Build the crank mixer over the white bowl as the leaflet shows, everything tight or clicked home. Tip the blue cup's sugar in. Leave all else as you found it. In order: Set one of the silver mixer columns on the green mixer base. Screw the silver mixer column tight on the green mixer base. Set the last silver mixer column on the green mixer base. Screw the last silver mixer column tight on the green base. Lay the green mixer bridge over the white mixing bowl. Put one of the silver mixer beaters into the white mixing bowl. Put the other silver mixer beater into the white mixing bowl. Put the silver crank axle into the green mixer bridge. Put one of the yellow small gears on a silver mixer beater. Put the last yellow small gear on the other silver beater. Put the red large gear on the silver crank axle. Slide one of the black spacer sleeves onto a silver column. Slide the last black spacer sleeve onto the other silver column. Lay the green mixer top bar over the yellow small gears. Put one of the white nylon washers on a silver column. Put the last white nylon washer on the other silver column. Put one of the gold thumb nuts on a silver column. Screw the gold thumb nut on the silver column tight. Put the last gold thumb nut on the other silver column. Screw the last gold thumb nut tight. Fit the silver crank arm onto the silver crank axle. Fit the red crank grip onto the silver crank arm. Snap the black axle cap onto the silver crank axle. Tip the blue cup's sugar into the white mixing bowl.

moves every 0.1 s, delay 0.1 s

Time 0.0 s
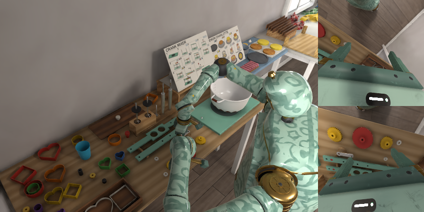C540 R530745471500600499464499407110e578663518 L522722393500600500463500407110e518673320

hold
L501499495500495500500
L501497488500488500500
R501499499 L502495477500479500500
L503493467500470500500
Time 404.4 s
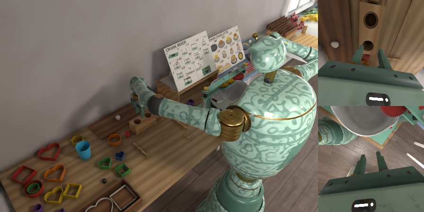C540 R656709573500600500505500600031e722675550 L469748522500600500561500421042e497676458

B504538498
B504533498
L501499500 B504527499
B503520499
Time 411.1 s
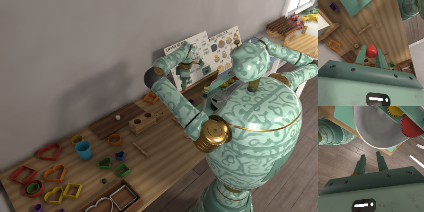C540 R638710559500600500506500600031e703675535 L533698523500600500497500400028e497642461

L502498500
hold
hold
hold
B500498500
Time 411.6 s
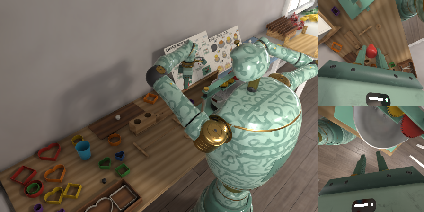C540 R638709559500600500506500600031e703675535 L536696524500600500495500400028e498641462

B500493500
B500488500
L502500501500501500500 B500483501
B499477501
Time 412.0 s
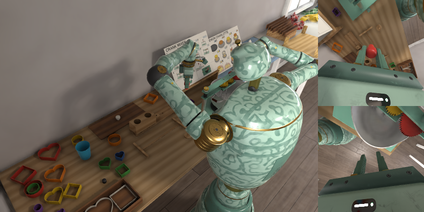C540 R640709561500600500506500600031e705675537 L538696526500600500495500400028e500641464

B499473500
B500470501
B500465501
B499461501
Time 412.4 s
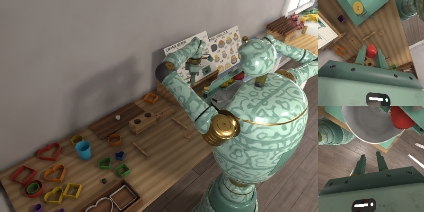C540 R649709568500600500506500600031e713675545 L547696533500600500494500400028e509641471

B499459501
B499456501
B499454501
B499452501
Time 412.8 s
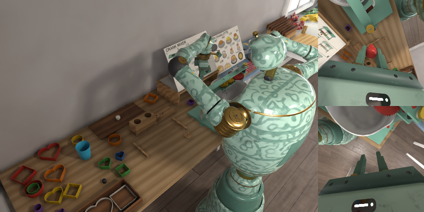C540 R662709580500600500506500600031e727675557 L560697545500600500494500400028e523641483

B499451501
B499450501
B500451501
B500451501
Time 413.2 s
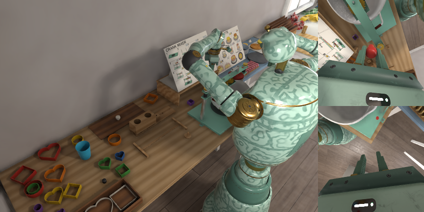C540 R678710595500600500505500600031e743675571 L576697559500600500495500400028e539641497

B499453501
B499454501
B499457501
B499459501
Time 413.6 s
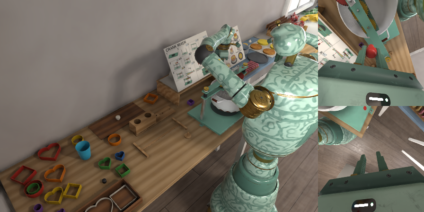C540 R691710607500600500505500600031e758675586 L590697571500600500495500400028e555641511

B499462501
B500466501
B500470501
B499475501
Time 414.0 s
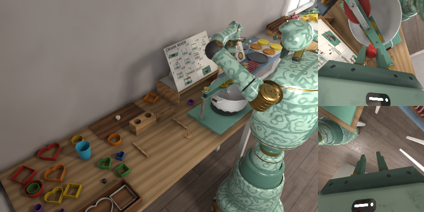C540 R706710621500600500505500600031e771675597 L604697584500600500495500400028e567641522

B499479500
B500483500
B500489500
B500494500
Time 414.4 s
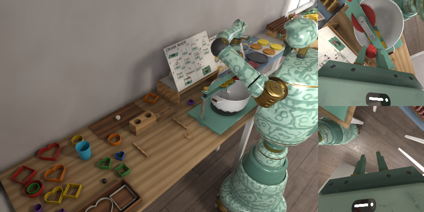C540 R712709626500600500505500600031e778675604 L611697590500600500495500400028e575641528

hold
hold
hold
hold
